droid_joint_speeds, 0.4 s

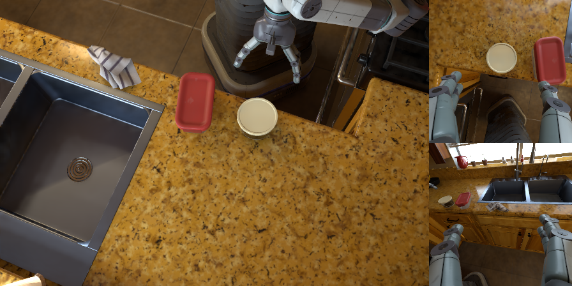R joints 56 48 -32 122 -100 61 -87, 500 -39 262, 47 76 -46, 83 -55 -6, 126, tips 0 -75 146, 12 74 147, -12 74 147. L joints -46 61 88 123 -105 114 -42, 300 572 197, 20 25 -95, 78 -63 0, 126, tips 0 75 145, 12 -74 146, -12 -74 146. Torso joints 255. Camera 600 1027 1151, -10 -33 -94, -92 40 -4

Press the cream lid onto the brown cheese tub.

done
